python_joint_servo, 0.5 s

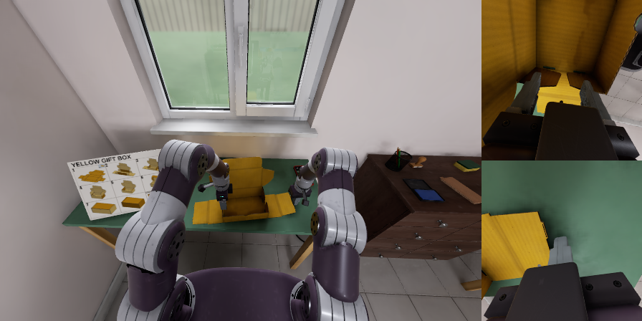R joints 11 56 1 93 0 29 -19, 501 -275 757, 0 0 -100, 13 -99 0, 0. L joints -13 29 24 94 -1 31 -71, 455 98 824, 2 0 -100, -100 -9 -2, 67. Torso joints 631. Base. Camera 23 1 1511, 72 2 -69, 3 -100 0
right.servo_j([0.193, 0.985, 0.009, 1.630, 0.004, 0.514, -0.331])
right.gripper.move(0.000)
left.servo_j([-0.227, 0.515, 0.428, 1.634, -0.012, 0.549, -1.239])
left.gripper.move(0.067)
torso.move(0.631)
base.move(0.000, 0.000, 0.000)

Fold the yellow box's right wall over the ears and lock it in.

right.servo_j([0.156, 0.846, 0.031, 1.759, 0.061, 0.425, -0.347])
right.gripper.move(0.015)
left.servo_j([-0.221, 0.542, 0.437, 1.622, 0.003, 0.532, -1.259])
torso.move(0.634)
